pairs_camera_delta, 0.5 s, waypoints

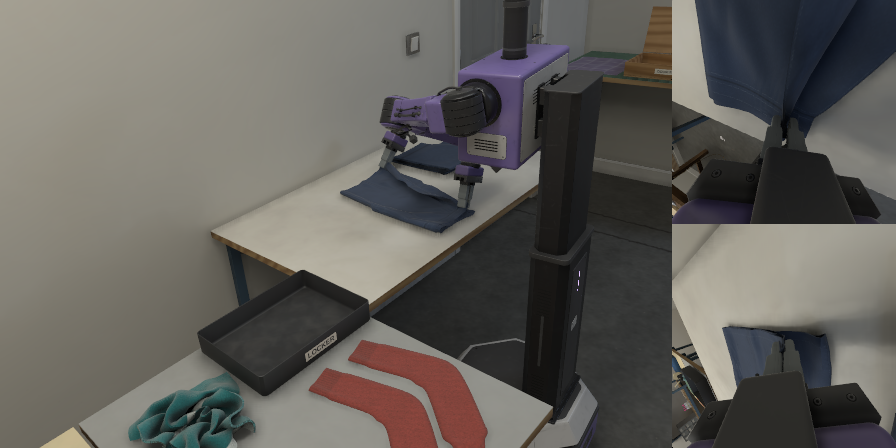R 184 -226 2240, -42 90 13, 61 18 77, 6. L 415 -66 1899, -13 98 17, 71 -3 71, 11. Base. Camera 900, -10 -88 -46

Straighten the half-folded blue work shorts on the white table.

R: position x=+2 y=+1 z=+2 rotation rx=+0.1 ry=+0.0 rz=-0.1 grip=-3 | L: position x=+1 y=+1 z=+1 rotation rx=+0.1 ry=+0.0 rz=+0.1 grip=-4 | base forward=+0 left=+0 turn_left=+0.0
